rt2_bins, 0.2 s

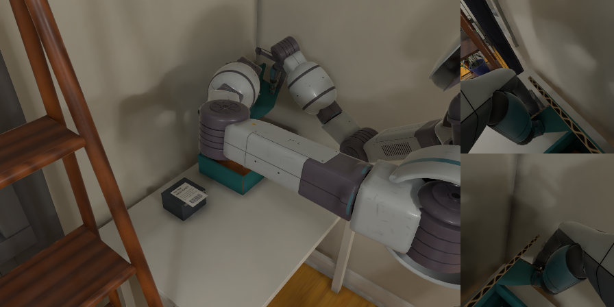R 875 -448 258, 20 11 -97, 31 -95 -5, 0, tips 21 52 153, 30 69 154, 6 75 154. L 861 -60 248, 19 -11 -98, -22 -97 7, 0, tips 21 -47 153, 30 -65 154, 5 -68 154. Base. Camera 7 776 999, 55 -60 -58, -74 -67 -1

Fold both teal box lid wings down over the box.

0 126 130 127 135 127 118 254 128 128 128 128 128 128 128 128 128 127 126 127 122 127 140 254 128 128 128 128 128 128 128 128 128 128 128 128
